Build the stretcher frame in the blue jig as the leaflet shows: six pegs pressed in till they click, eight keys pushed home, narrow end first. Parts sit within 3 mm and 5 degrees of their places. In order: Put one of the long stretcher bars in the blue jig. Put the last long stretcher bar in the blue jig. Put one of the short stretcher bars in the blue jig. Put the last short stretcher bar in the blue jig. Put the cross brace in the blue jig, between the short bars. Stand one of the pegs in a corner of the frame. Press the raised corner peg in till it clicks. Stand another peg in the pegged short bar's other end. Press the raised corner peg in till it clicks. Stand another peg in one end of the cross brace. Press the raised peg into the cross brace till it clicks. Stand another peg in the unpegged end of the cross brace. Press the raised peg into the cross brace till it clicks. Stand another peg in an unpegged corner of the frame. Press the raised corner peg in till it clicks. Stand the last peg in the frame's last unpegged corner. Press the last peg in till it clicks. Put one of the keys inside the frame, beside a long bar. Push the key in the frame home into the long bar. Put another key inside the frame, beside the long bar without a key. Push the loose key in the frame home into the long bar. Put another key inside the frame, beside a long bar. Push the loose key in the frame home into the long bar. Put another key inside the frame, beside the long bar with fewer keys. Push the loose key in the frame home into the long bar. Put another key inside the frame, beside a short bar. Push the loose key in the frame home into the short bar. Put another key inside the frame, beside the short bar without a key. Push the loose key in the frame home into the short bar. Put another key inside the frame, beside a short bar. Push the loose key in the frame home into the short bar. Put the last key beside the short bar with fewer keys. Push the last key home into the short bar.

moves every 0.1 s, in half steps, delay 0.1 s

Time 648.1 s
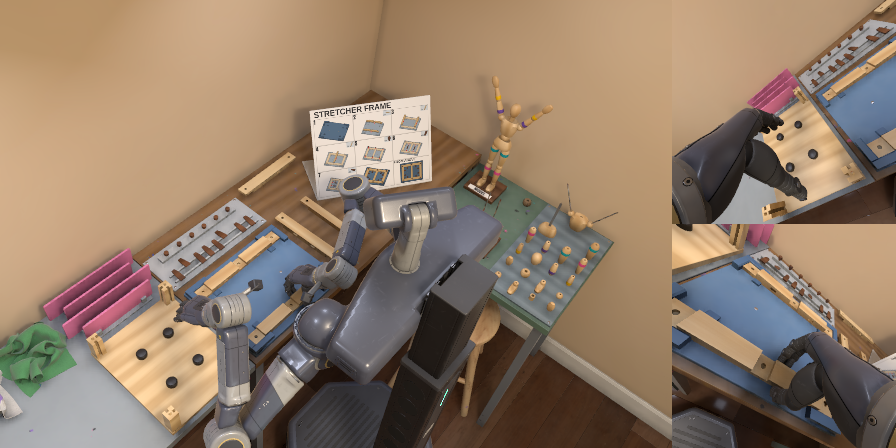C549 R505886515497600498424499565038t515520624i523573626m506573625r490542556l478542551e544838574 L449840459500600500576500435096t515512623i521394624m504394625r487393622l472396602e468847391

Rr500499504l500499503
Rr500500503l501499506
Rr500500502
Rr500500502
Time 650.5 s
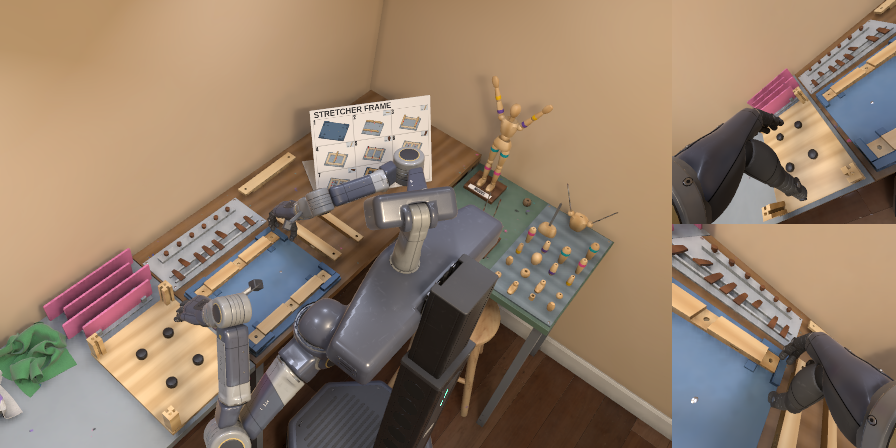C549 R491877568499600499423500564053t515513624i523581626m506580625r490540566l479539560e582823591 L449840459500600500576500435096t515512623i521394624m504394625r487393622l472396602e468847391

R472498615e502494500
R472498615e490498500
R470500614502500500500e480500499
R470500614e466506498
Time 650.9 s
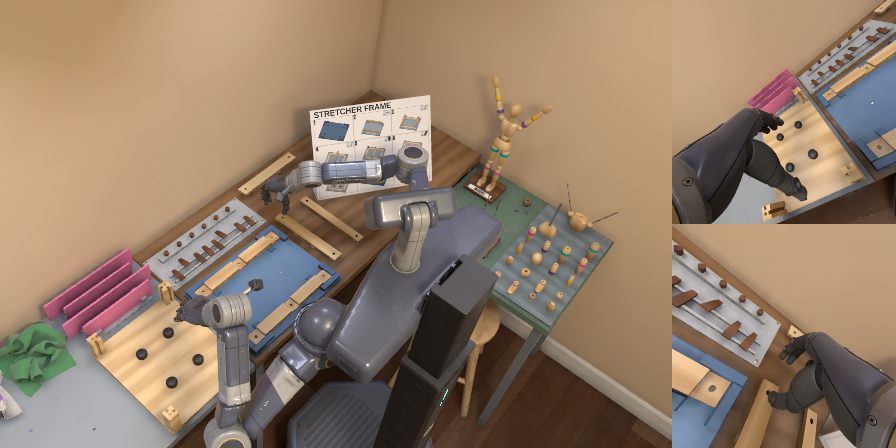C549 R484877597499600499423500564053t515513624i523581626m506580625r490540566l479539560e583821591 L449840459500600500576500435096t515512623i521394624m504394625r487393622l472396602e469847391

R470498614e458506496
R470498612e448502493
R472502606502500499500
R473508599
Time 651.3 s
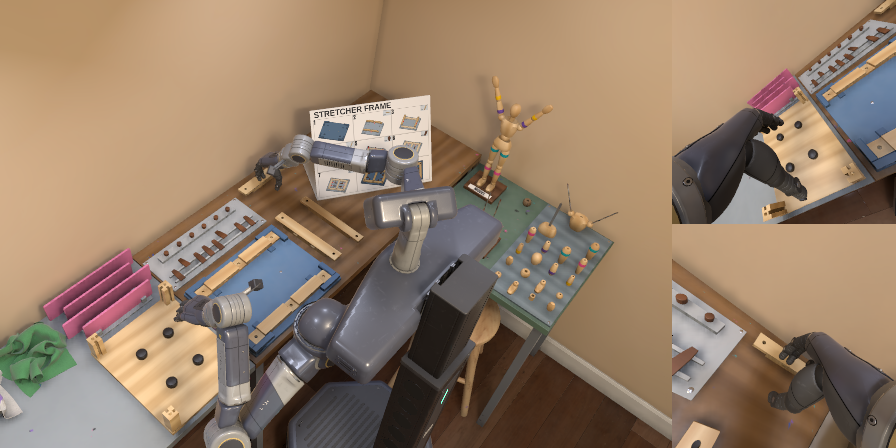C549 R477877623500600499423500564053t515513624i523581626m506580625r490540566l479539560e575822590 L449840459500600500576500435096t515512623i521394624m504394625r487393622l472396602e469847391

R481518569
R492528531
R499524504
R501512496
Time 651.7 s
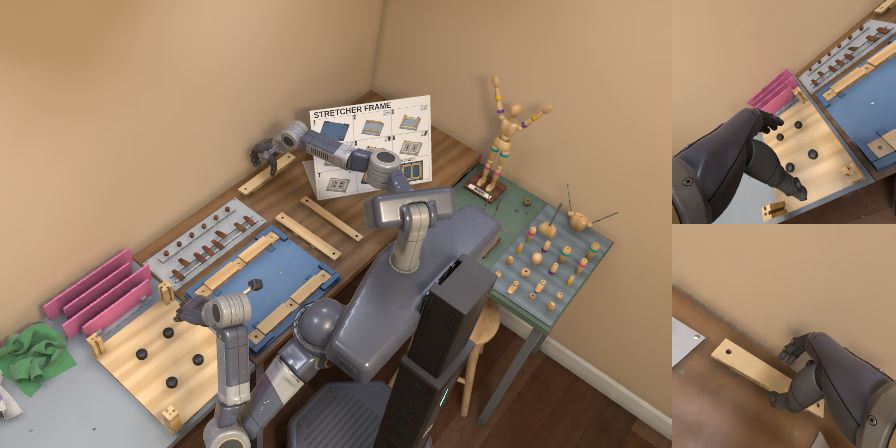C549 R473881639500600500423501564053t515513624i523581626m506580625r490540566l479539560e563825587 L449840459500600500576500435096t515512623i521394624m504394625r487393622l472396602e468847391

R501502496
hold
hold
hold
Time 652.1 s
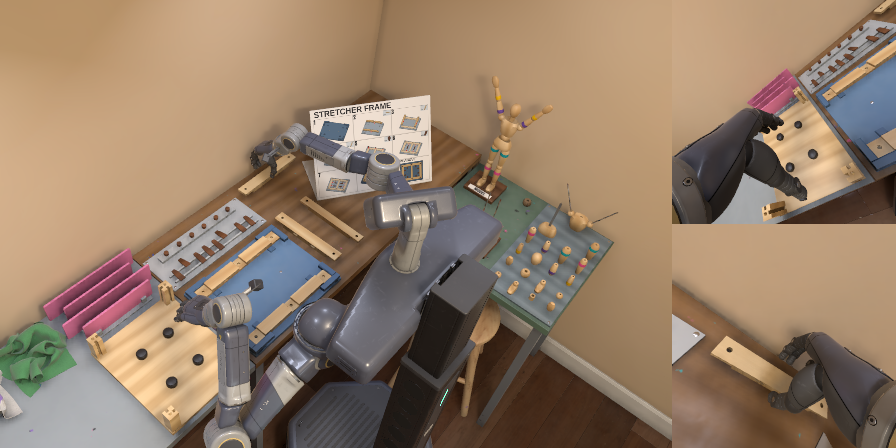C549 R473883639500600500423500564053t515513624i523581626m506580625r490540566l479539560e563826587 L449840459500600500576500435096t515512623i521394624m504394625r487393622l472396602e469847391

hold
R501498496
hold
hold
hold
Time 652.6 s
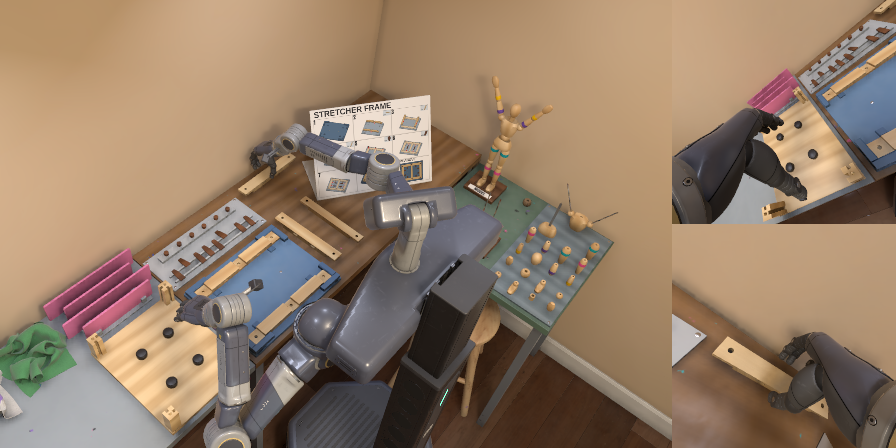C549 R472883639500600500423500564053t515513624i523581626m506580625r490540566l479539560e563826587 L449840459500600500576500435096t515512623i521394624m504394625r487393622l472396602e468847391

R502516500t500505500i500495499m501496500
R501532502
R500534500t500503500i500499500m500499500
R502524500t501511499i500496500m500495500r500500499l500501498
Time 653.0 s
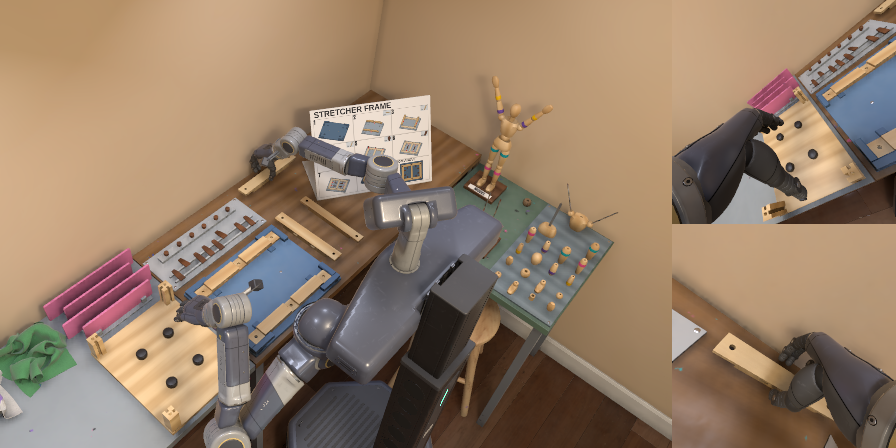C549 R472887639500600500423500564045t515517624i523577625m507577625r490540566l479539560e562828586 L449840459500600500576500435096t515512623i521394624m504394625r487393622l472396602e468847391

R502512499500498502500t500503500i500499500m500498500r500501500l500500499
Rt501511498i500494499m500494499r500501498l500500498
R502498499500500500500t500495500i500501500m500502500r500500501l500500501
hold
